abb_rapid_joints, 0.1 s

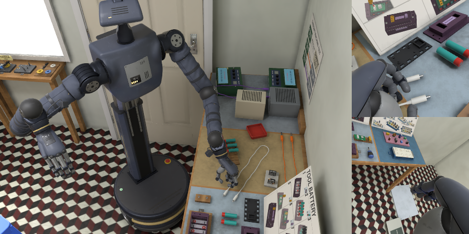R joints -16 70 56 120 81 -98 13, 378 -474 426, 0 0 -100, 100 0 0, 96, tips 15 -12 123, 21 106 124, 4 106 125, -13 107 122, -28 104 102. L joints 30 18 -44 79 10 -55 75, 621 90 44, 12 -40 -91, -92 -38 5, 11, tips 17 -29 106, 17 -66 108, 6 -43 74, -10 -41 66, -21 -39 59. Torso joints 803. Base. Camera 1248 -531 1311, -62 39 -68, 59 81 -7
T_ROB_R: MoveAbsJ [-15.5,70.1,56.3,120.3,80.7,-97.8,13.4], vmax, fine, tool0;
T_ROB_R: g_MoveTo 96.0;
T_ROB_R: Set_thumb [14.9,-12.0,123.1];
T_ROB_R: Set_index [21.1,105.7,124.2];
T_ROB_R: Set_middle [3.9,106.3,125.3];
T_ROB_R: Set_ring [-12.5,106.7,121.6];
T_ROB_R: Set_little [-28.2,104.4,102.2];
T_ROB_L: MoveAbsJ [29.6,18.4,-44.4,79.4,10.1,-55.1,75.1], vmax, fine, tool0;
T_ROB_L: g_MoveTo 11.1;
T_ROB_L: Set_thumb [17.1,-28.5,106.1];
T_ROB_L: Set_index [17.3,-65.8,108.2];
T_ROB_L: Set_middle [6.2,-43.4,74.1];
T_ROB_L: Set_ring [-9.8,-40.8,65.8];
T_ROB_L: Set_little [-21.1,-39.4,59.2];
Set_torso [802.9];
Set_base [0.0,0.0,0.0];

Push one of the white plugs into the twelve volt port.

T_ROB_R: MoveAbsJ [-15.5,70.2,56.2,120.2,80.7,-97.7,13.4], vmax, fine, tool0;
T_ROB_L: MoveAbsJ [30.8,18.0,-45.0,76.0,12.8,-52.4,72.2], vmax, fine, tool0;
T_ROB_L: g_MoveTo 10.8;
T_ROB_L: Set_thumb [17.0,-28.6,106.1];
T_ROB_L: Set_index [17.1,-66.2,108.1];
T_ROB_L: Set_middle [6.2,-43.6,74.4];
T_ROB_L: Set_ring [-9.8,-40.8,65.4];
T_ROB_L: Set_little [-21.7,-39.4,59.1];
